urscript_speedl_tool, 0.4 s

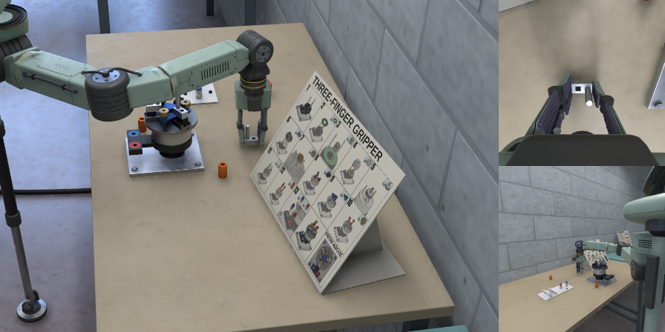R 33 1110 1692, 0 100 0, -99 0 -11, 34. Base. Camera 1139, 1 58 81, 100 -3 0

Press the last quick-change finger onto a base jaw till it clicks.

speedl(in_tool([-0.001, 0.002, -0.150, -0.01, 0.02, -0.48]), a=5)
rq_move(199)
set_base([0.000, 0.000, 0.000])
